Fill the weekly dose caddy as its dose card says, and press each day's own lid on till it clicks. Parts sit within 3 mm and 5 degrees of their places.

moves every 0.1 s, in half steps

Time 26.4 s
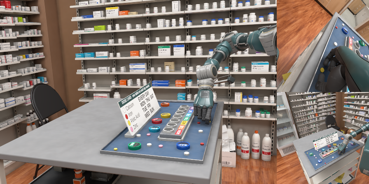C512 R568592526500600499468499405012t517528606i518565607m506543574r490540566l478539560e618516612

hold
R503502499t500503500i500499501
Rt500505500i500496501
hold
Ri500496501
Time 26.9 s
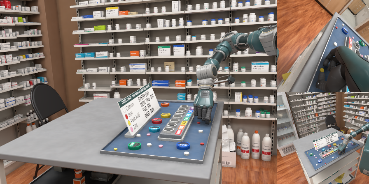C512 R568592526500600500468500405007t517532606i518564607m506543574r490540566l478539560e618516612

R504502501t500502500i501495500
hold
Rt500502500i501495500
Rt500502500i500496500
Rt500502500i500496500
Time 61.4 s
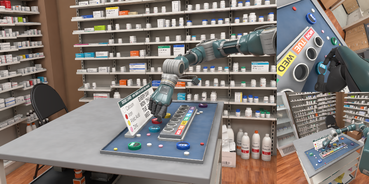C512 R518582512476597509468501405015t518526606i517568607m507544574r490540565l479539559e584523596

R431510425519500553500
R432512427516500546500
R434514434513500536500
R447518452507500522500
R460518469
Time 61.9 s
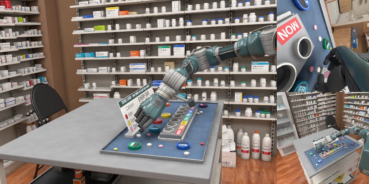C512 R499585494445581519468500405015t518526606i517568607m507544574r490540565l479539559e571532581

R479510486
hold
hold
R503500499
R500502500
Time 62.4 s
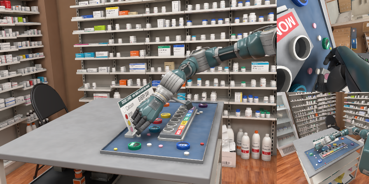C512 R498586493445581519468500405015t518526606i517568607m507544574r490540565l479539559e570534579

R497510503
R491518507
R489524507
R488522504
R494512500
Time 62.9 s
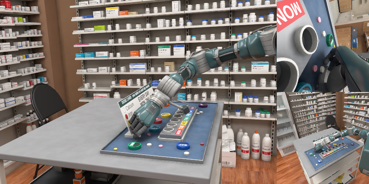C512 R495591495444581519468500405015t518526606i517567607m507544574r490540565l479539559e570535578

hold
R502502501t499500501
Ri499501501
R502502501502500501500t500502501i500499502
Rt500505500i500496501
R500500500
Ri500495500
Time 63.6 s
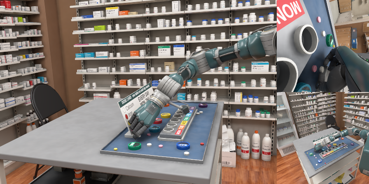C512 R494591494444581519468500405010t517530606i517565608m507544574r490540565l479539559e570535578

Ri500495500
Rt500501500
Rt501502500i501495500
Rt501503500i501495500
Rt500503500
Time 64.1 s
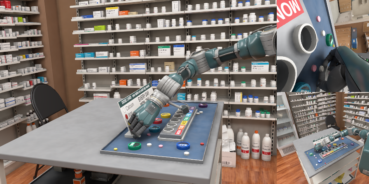C512 R494591495444581519468500405005t518533606i518560608m507544574r490540565l479539559e570535578

Rt500499500i500499500
Rt500501498i500497498m500500499r500501499l500500499
Rt500502499m500500498r500500498l500500498
R504500499t500501500i500499500m500500499r500500499l500500499
Rt500500501i500501501m500500501r500499501l500500501
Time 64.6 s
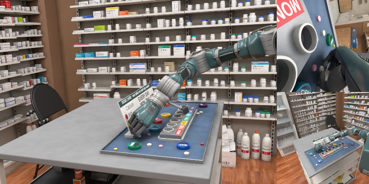C512 R494591495444581519468500405004t517533606i518560607m507544572r490540564l478539558e570535578

R505498498t500498501i500502501
R505496498t500497500i500503500r500500501
R510490495t500496501i500503500
R513482494t500494500i499508500
R515476493t500496500i499506500
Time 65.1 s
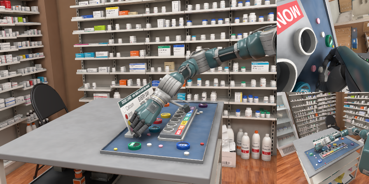C512 R496590495444581519468500405009t517529607i518563608m507544574r490540565l478539559e570535579

R517476493
R512484496r500500501
hold
hold
hold
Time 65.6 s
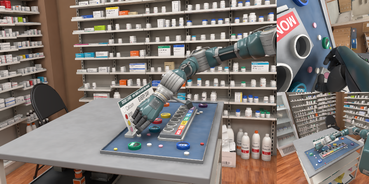C512 R498586494444581519468500405015t517526607i517568608m507544574r490540566l478539559e570534580

R508490494
R513484494
R508494496
R497512501
R496514501
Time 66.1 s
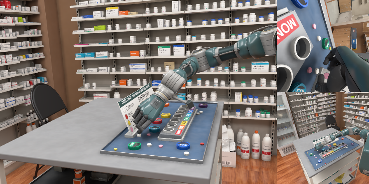C512 R498586494444581519468500405015t517526607i517568608m507544574r490540566l478539559e570534580

R498506499
hold
hold
R497512501
R490522505
R487526506500498500500
